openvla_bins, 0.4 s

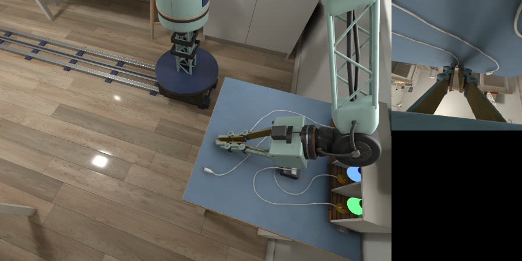R 98 38 656, -78 3 62, -30 85 -43, 11. Base. Camera 629, 0 -45 -89

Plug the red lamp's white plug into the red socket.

131 121 114 124 142 121 0 128 128 128
